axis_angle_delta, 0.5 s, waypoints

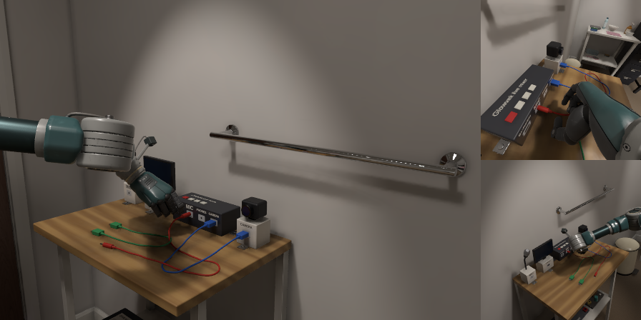R 595 -302 54, 47 -9 -88, -17 -98 0, 15, tips 17 26 107, 17 69 108, 6 43 74, -10 40 65, -21 39 59. Base. Camera -182 -1005 441, 83 52 -22, 53 -85 1

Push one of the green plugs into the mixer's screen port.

position: -1.7 2.6 0.4; rotation: 0.00 0.00 1.00 20.7; gripper: 1.5; thumb: 0.0 0.0 0.0; index: 0.0 -0.1 0.0; middle: 0.1 0.0 -0.1; ring: 0.0 0.0 -0.1; little: 0.1 0.0 -0.1
